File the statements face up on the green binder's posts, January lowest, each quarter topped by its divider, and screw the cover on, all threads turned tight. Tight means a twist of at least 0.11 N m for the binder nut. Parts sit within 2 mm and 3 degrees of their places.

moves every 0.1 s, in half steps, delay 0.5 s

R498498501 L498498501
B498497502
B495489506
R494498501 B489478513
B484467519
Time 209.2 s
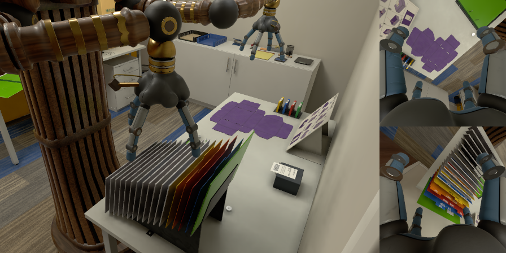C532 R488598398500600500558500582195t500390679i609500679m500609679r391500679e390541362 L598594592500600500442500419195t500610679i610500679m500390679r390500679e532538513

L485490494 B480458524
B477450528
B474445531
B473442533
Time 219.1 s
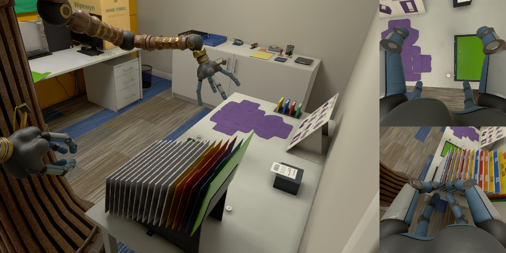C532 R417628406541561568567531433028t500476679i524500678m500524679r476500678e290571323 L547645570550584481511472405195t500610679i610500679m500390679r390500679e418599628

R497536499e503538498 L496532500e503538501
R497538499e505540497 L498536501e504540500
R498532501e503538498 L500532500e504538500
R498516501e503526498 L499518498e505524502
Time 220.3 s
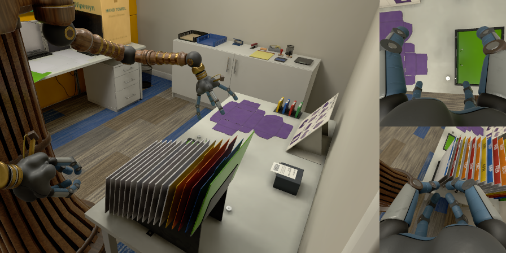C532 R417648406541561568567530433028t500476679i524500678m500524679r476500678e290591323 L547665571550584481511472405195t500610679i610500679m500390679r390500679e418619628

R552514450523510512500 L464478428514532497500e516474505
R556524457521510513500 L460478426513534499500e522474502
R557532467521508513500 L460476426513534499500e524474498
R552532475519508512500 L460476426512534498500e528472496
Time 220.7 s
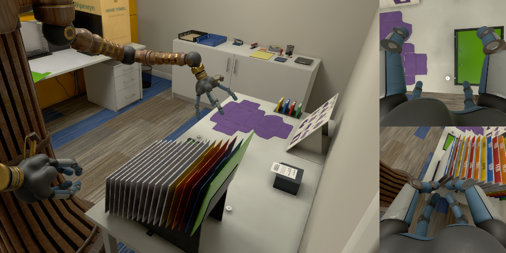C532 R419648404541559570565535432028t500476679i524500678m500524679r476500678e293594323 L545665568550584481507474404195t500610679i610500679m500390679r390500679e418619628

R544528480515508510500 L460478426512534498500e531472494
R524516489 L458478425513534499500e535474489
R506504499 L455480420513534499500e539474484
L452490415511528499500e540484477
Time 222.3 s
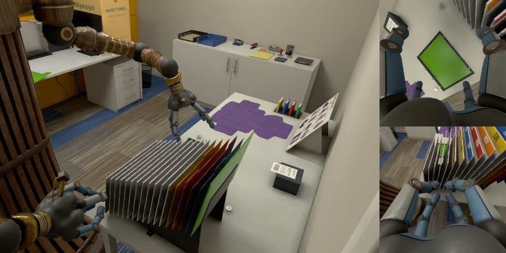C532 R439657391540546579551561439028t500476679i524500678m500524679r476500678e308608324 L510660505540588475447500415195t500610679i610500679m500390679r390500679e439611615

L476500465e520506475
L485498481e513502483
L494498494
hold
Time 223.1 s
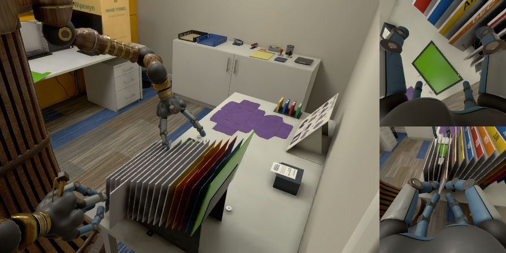C532 R439657391540546579551561439028t500476679i524500678m500524679r476500678e308608324 L501660489540588475447500415195t500609679i610500679m500390679r390500679e446614607

hold
R499498503 L499500503
hold
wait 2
R505502509505506509500
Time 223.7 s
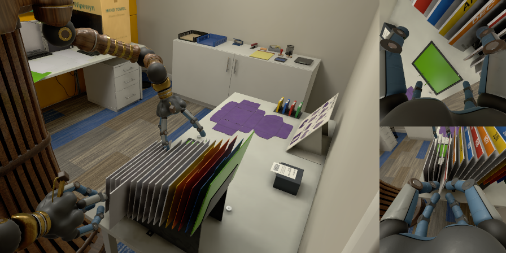C532 R439657391540546579551561439028t500476679i524500678m500524679r476500678e308608324 L501660490540588475447500415195t500609679i610500679m500390679r390500679e446614607

R510506517510510517500
R516508523510512522500
R519508529510514522500
R522510538508510514500
R525510543503504505500t500503500i498500500m500498500r502500500
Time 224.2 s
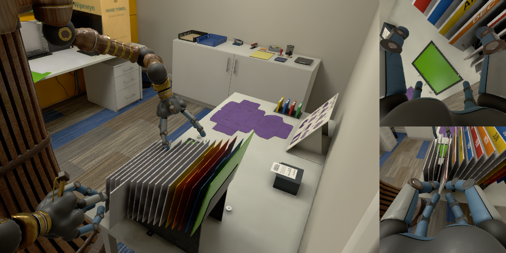C532 R440657391540546579548563439028t500476679i524500678m500524679r476500678e309608324 L501660490540588475447500415195t500609679i610500679m500390679r390500679e446614607

R526510545t500505500i496500500m500495500r504500500
R524512546500500500500t500505500i496500500r504500500
R521510545t500505500i495500500m500495500r505500500
R520508539t500505500i495500500m500495500r505500500
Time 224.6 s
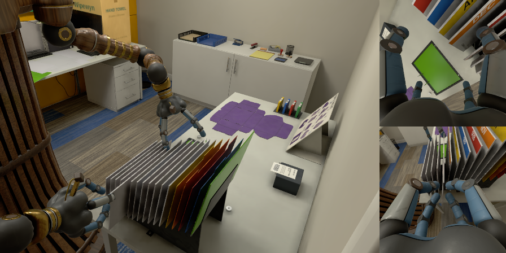C532 R444659397540546579533574441028t500476679i524500678m500524679r476500678e315606322 L501660490540588475447500415195t500609679i610500679m500390679r390500679e446614607

R511504524t500505500i495500500m500495500r505500500
R502500508t500505500i495500500m500494500r505500500
Rt500501500i495500500m500499500r505500500
Ri500500499r505500500 L498498505
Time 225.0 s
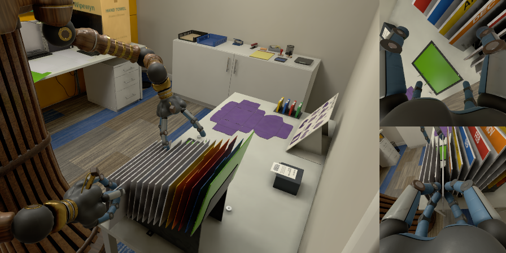C532 R450662407540546579532574441018t500482679i520500679m500519679r480500679e324608322 L501660490540588475447500415195t500609679i610500679m500390679r390500679e446614607

Rt500506497i493499496m499491495r506500496 L512494525
Rt500516491i480499487m499477486r519500487 L528490549e482486529
Rt500523485i468499478m499466477r529501478 L542484570e474478543
R498496501t500524484i466499475m498466475r532501476 L551480586e466476549
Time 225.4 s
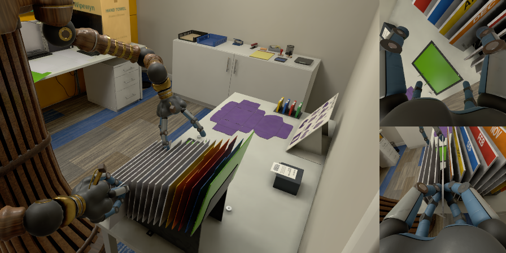C532 R452663410540546579532574441010t500486680i515500680m501515680r485500679e326608323 L501660490540588475447500415195t500609679i610500679m500390679r390500679e446614607

R500486500i467498476r531501477 L555482593499498498500e462480547
R502470499 L555484593497496499500e464484541
R507446496 L555490593496490500500e464492534
R510422494 L553498594494484501500e465502527
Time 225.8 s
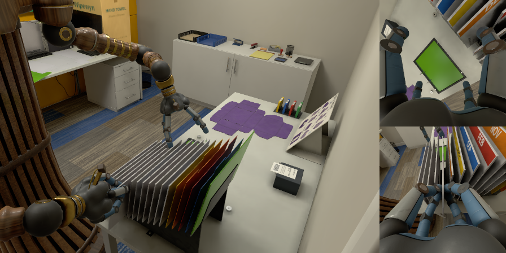C532 R452663410540546579532574441004t500489678i513501678m502512678r489499677e326608323 L507658499540588475447500415195t500610679i610500679m500390679r390500679e442611613

R511404491 L551506593491476500500e464512522
R513396490i468497476m497468476r529502478 L550512591488470502500e466520517
R513390490 L549516590487466501500e467524512
R514390492 L548518588487466501500e472528504
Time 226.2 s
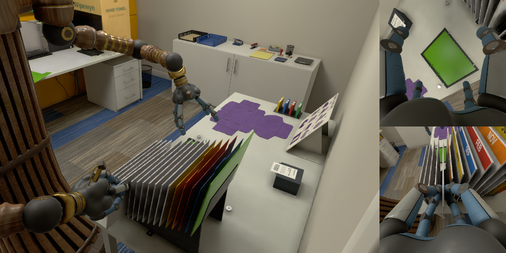C532 R453657410540546579532574441003t500489678i512502678m502511678r490499677e327604321 L519655519541588475450498414195t500610679i610500679m500390679r390500679e433607623

R515392489 L547518586487466501500e478528501
R515392489e515446494 L547518586487464501500e484520500
R515392489i468496476m496468476r529503478 L544518585488464502500
R516392491 L543516584488466502500
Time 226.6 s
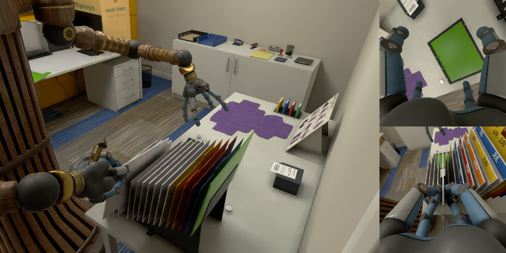C532 R456634407540547579532574440003t500489678i512502678m502511678r490499677e329591318 L531658540544587476469489405195t500610679i610500679m500390679r390500679e425611628

R517394497504502500500 L537514569489472501500e496516493
R523400508507506501500 L527512551493480499500e502508495
R531424538513514502500t501523484i468495476m496468477r529504478 L514504529496488498500e502504496
R538452571518522504500
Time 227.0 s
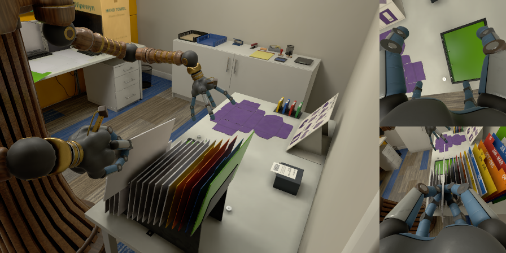C532 R460611405540547579532573440003t500489678i512501678m502511678r490499677e332576316 L542662559548585479495479402195t500610679i610500679m500390679r390500679e420616628

R533480594521526504500e543454510
R525504601521528504500
R520522604518528504500
R514530605520526503500
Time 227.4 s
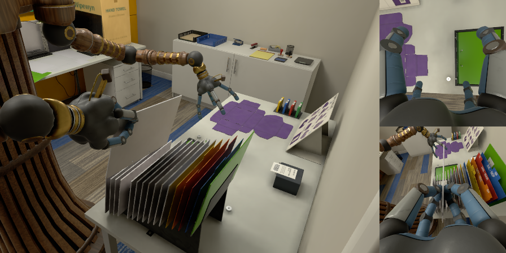C532 R466590408543545578527576441003t500489678i512501678m502511678r490499677e337565317 L549665571550584481511472405195t500610679i610500679m500390679r390500679e419619627

R509536601521526504500t501523484i468494476m495469477
R507540597521526504500e603414559
R508546595521528504500e617444565
R508554592521528504500e629480569
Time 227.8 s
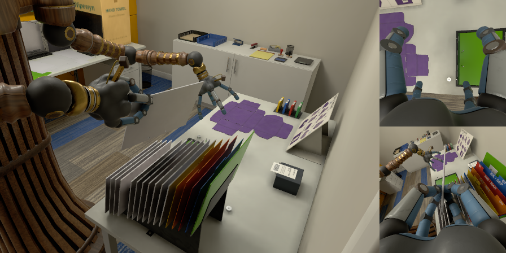C532 R473590430556537574512585448002t500489678i512501678m502511678r490499677e347550320 L549665571551584481511472405195t500610679i610500679m500390679r390500679e418619628

R506556591523528503500t501523483i468493475m494469477r529505478
R506558591523530503500t501524483
R505564589523530503500t501524484i468493476
R503566590523528503500t501524484
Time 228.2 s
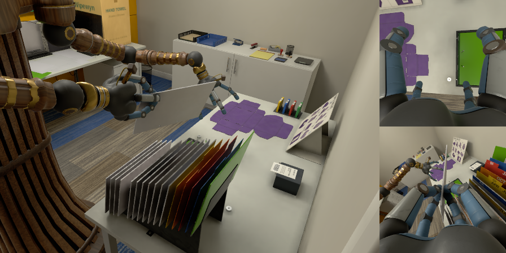C532 R477598452568528567500592461002t500489678i512501677m502511677r490499677e368532332 L549665571551584481511472405195t500610679i610500679m500390679r390500679e418619627

R504570588523528501500t501524484i468492476
R504572585523530501500t501524483
R505574582525530500500t501524483e582662603
R503576579525528500500t502524483m493469478r529506479
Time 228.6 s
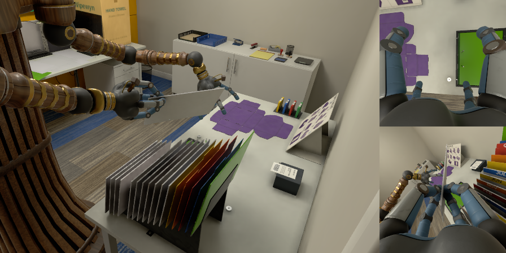C532 R480610471581520555490597478002t500489678i512501677m502511677r490499677e396542347 L549665571551584481511472405195t500610679i610500679m500390679r390500679e418619627

R504580576524528498500t502524483
R505582573526528497500t502524483
R505586570526528497500t502524483i468491476r529506478
R508590567526528497500t502524483e497630624
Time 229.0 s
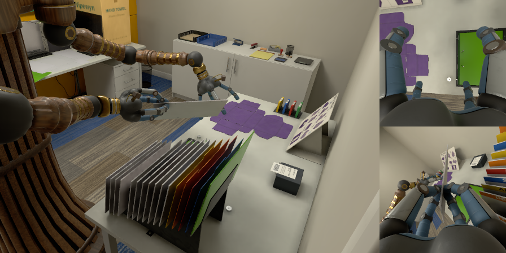C532 R483625489591513540486599498003t500489678i512501677m502511677r490499677e418574366 L549665571551584481511472405195t500610679i610500679m500390679r390500679e418619627

R508594560527528494500t502524483e487616623
R508596555526526492500t502524483
R510600550524526493500t502524483m492469478
R512602541525526495500t502524483i468490476
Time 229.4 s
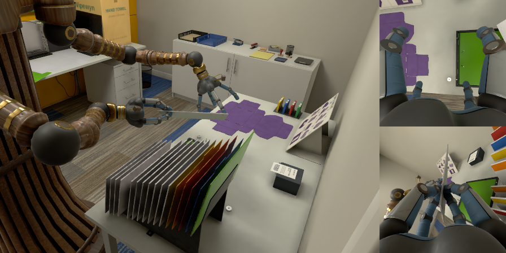C532 R486643505597507523488597520003t500489678i512501677m502511678r490499677e423606390 L549665571551584481511472405195t500610679i610500679m500390679r390500679e418619627

R512604530522524494500t502524483
R515604522519520494500t502524482r529507478e456558601
R511592512516514496500t502525482e462540583
R507570505510510497500t502525482
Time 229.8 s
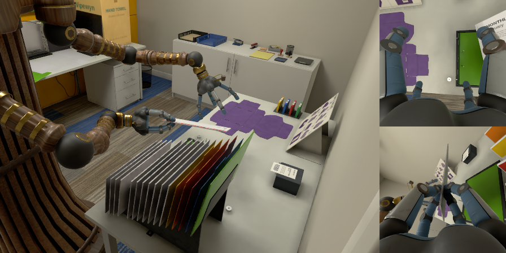C532 R490663517600501503498592539003t500489678i512501677m502511678r490499677e419629416 L549665571551584481511472405195t500610679i610500679m500390679r390500679e418619627

R503542501506506499500t502525483
Rt502525482
Rt502525482i468489475
Rt502525482m491470477
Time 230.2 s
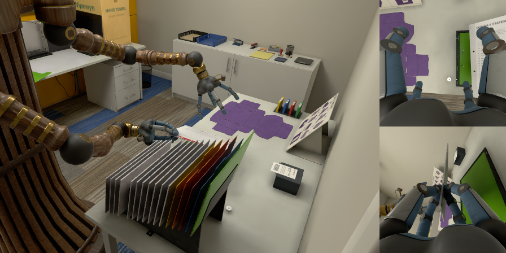C532 R494685522599499487508585552003t500489678i512501677m502511678r490499677e409642437 L549665571551584481511472405195t500610679i610500679m500390679r390500679e419619627

Rt502525482m491470478
Rt502525482r529508478
Rt502525482
Rt502525482m490470478 L496496498
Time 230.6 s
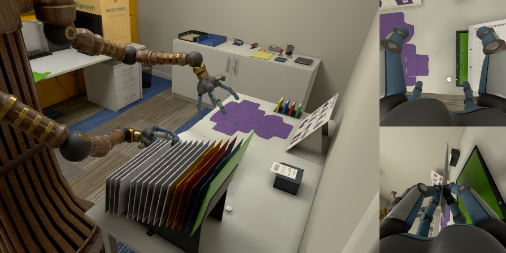C532 R494690522599499484509583554003t500489678i512501677m502511678r490499677e407644441 L549665571551584481511472405195t500610679i610500679m500390679r390500679e419618627

R496496498500500496500t502525482
Rt502525482i468488475
Rt503525482 L496496498
Rt503525482
R503502505t503525482
R514516520502500496500t503525482
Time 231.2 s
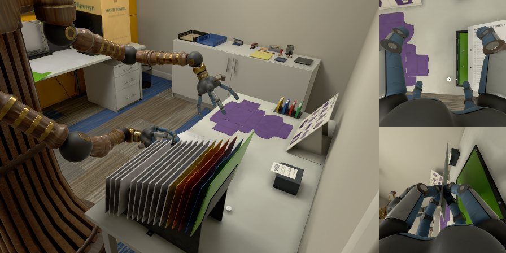C532 R494690522599499484510584554003t500489678i512501677m502511678r490499677e407644441 L549665571551584481511472405195t500610679i610500679m500390679r390500679e419619627

R518526531504500495500t503525481m489470478
R512528525t503525481
R506522515t503525481i468487475
R499516503t503525482
R495508498t503525482r529509478
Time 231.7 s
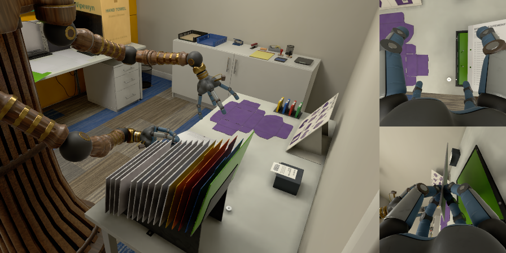C532 R495691523599498484510583554003t500489678i512501677m502511678r490499677e406645445 L549665571551584481511472405195t500610679i610500679m500390679r390500679e419619627

R493502495t503525482
R493502495t503525482
R495508496501500497500t503525482
R498516497t503525482m488470479
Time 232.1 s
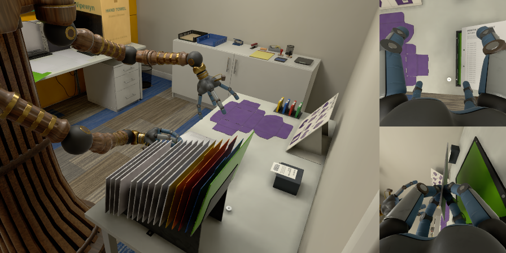C532 R498697528599497484512583555003t500489678i512501677m502511678r490499677e403645453 L549665571551584481511472405195t500610679i610500679m500390679r390500679e419618627

R499524498t503525482
R497524499t503525482
R496514500t503525481i468486475
Rt503526481
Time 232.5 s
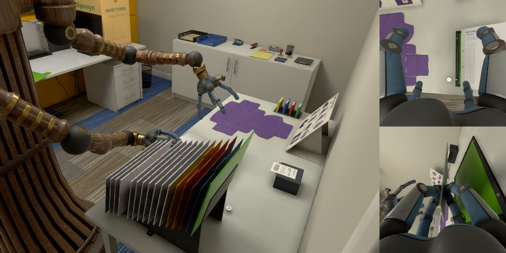C532 R498699527599497484511582556003t500489678i512501677m502511678r490499677e402646453 L549665571551584481511472405195t500610679i610500679m500390679r390500679e419618627

Rt503526481r529510478
Rt503526481
Rt503526481
R497496499500500500500t503522485i472488479m490474482r526507482 L498496497
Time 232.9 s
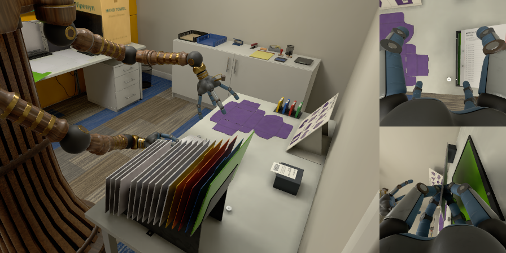C532 R498704527599497484512582556003t500489678i512501677m502511678r490499677e400648457 L549665571551584481511472405195t500610679i610500679m500390679r390500679e419619627

R498496501495500503500t501510495i488496493m496489494r511504494 L497488479503508501500
R499498503488500507500t500499500i501500500m500501500r499500500 L496478452506516499500
R495504503493496516500 L494468425511524496500e536476491
R489506504504490528500t500499499i501499499m500501499r499501499e525494447 L493462410513530495500e546466488
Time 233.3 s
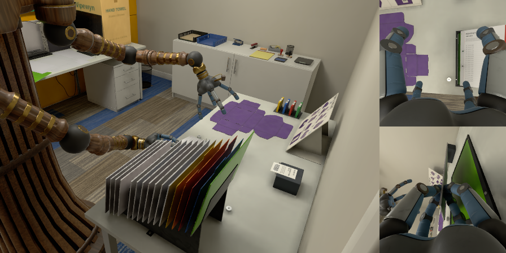C532 R498705527599497484511582556003t500489678i512501677m502511678r490499677e400648457 L549665571551584481511472405195t500610679i610500679m500390679r390500679e419618627

R484508504512486533500t500499499i501499499m500501499r499501499 L492458401514534497500e552464482
R482508505512486533500t500496499i502499499m500504499r496501499 L494456400514534497500e555464476
R482512508512486533500t500492500i508498499m499511500r490502500 L494456400513534495500e558462472
R483512507512486533500t500492501i509498500m498510501r488502501 L492456401513534495500e558460469
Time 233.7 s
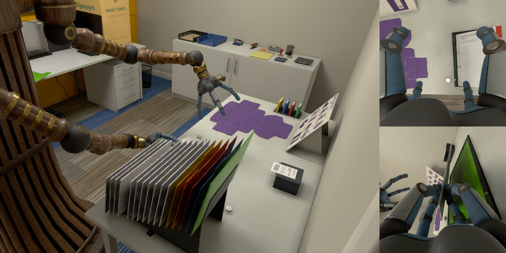C532 R498705528599503485505586551007t500486679i515502679m502513679r487498678e401647454 L548661561550584480500476403195t500610679i610500679m500390679r390500679e423616626

R485514506512486533500i508497500m498506502r492501502 L490458402514534497500e558462465
R484514504512486533500i506498500m499502501r497500501 L490460398512532498500e559464458
R466510485508490523500t500499500i500499500 L481472398510528497500e553472456
R444500463i497500500r501500500 L470488398508522498500e544486456
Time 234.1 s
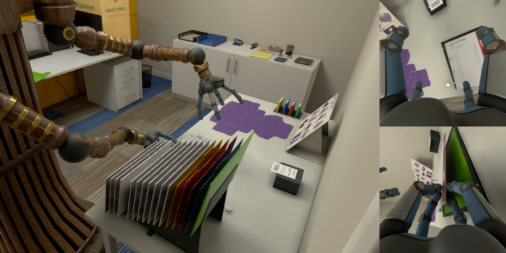C532 R494709530596529497478579558016t500482678i520502678m502517677r483499677e406646439 L547652539547585477474488404195t500610679i610500679m500390679r390500679e435607622

R444472463497494499500i495500500 L456504403503512498500e534504458
R462438478494490497500 L450516411502504499500e525514463
R482414492488488495500 L452518428e520520466
R493398499487484494500 L463512443e516514472
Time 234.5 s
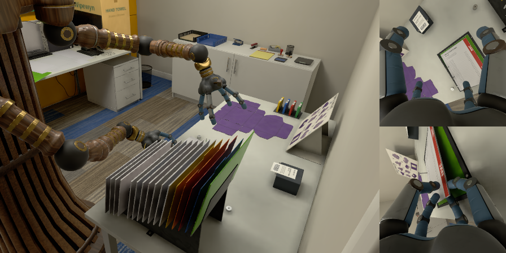C532 R489713530587549508457567560027t500477679i529500678m500524679r475500679e406646428 L545645517543586474452498412195t500610679i610500679m500390679r390500679e447599614

R495388496483482491500 L469504453e514510476
R496386489482480489500 L471500457e513506479
R494388481482478489500 L471498457e515504478
R492390474481476488500 L472496458e516504475
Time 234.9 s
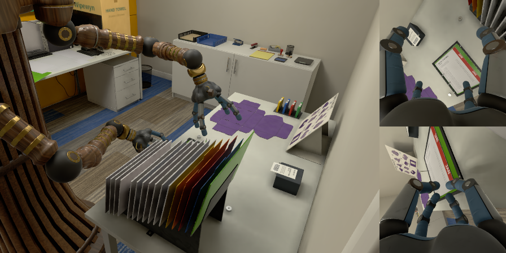C532 R481702525587548512453570554028t500477679i524500678m500524679r476500679e407644416 L536648498542587474447501415195t500610679i610500679m500390679r390500679e453600605

R492392465480474489500 L471498457e514504476
R490394455480474489500 L471498457e514504476
R490400446481476488500 L472498458e515504473
R488404438481476488500 L474498462e515504473
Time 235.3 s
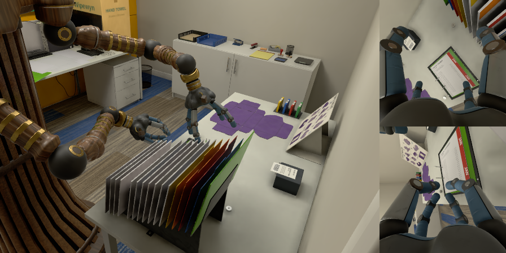C532 R480678524587545520451579537028t500476679i524500678m500524679r476500679e416631406 L530649489542587474447500415195t500609679i610500679m500390679r390500679e456601600

R488408431481474488500 L481498474e509502483
R487416425481474488500
R486422418481474488500
R485428412481474488500
